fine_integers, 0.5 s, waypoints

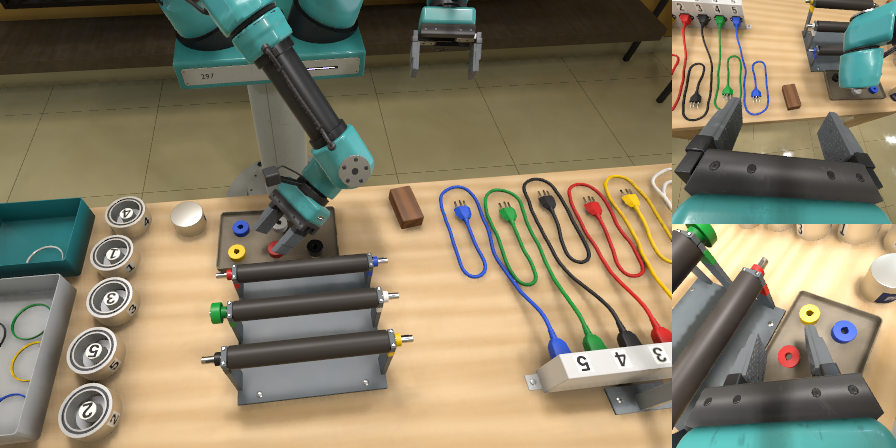R 668 -26 58, 44 -72 -54, -85 -53 0, 49. L 458 314 236, 84 -18 -51, -23 -97 -5, 94. Camera 1096 18 714, -56 9 -83, 14 99 2
66787,-2619,5836,21048,-11701,11535,4885,45845,31447,23583,26455,-3450,15102,9400

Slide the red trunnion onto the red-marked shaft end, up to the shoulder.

66812,-2701,4776,21071,-11708,11536,3985,45857,31436,23577,26453,-3451,15101,9400
